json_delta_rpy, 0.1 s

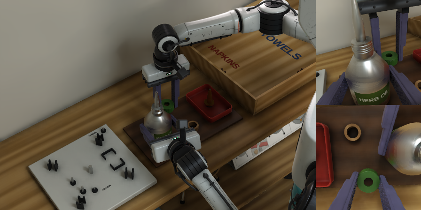R 577 -132 864, 0 0 -100, 62 79 0, 42. L 559 -42 877, 71 -60 -37, -64 -76 0, 79. Base. Camera 48 831 2013, 35 -60 -72, -88 -47 -3

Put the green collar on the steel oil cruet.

{"right": {"position": {"x": 0.2, "y": 0.0, "z": 20.6}, "rotation": {"roll": 0.0, "pitch": -0.1, "yaw": 3.8}, "grip": 0.25}, "left": {"grip": 0.54}}
